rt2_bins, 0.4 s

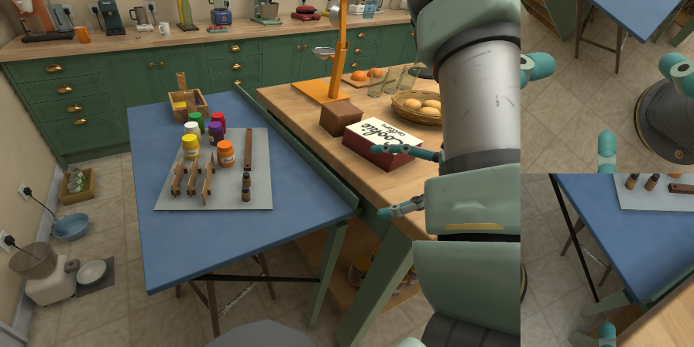R 288 -436 198, 64 52 -56, 54 -83 -15, 142, tips 0 -82 147, 71 41 147, -71 41 147. L 429 292 327, 37 -60 -71, -49 -78 39, 90, tips 0 53 147, 46 -26 146, -46 -27 146. Base. Head -30 39. Camera 97 -43 531, 67 -39 -63, -50 -87 0

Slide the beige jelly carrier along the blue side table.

0 128 128 128 128 128 128 0 128 128 128 128 128 128 128 128 128 128 128 128 128 128 128 93 128 128 128 128 128 128 128 128 128 162 205 89 128 128
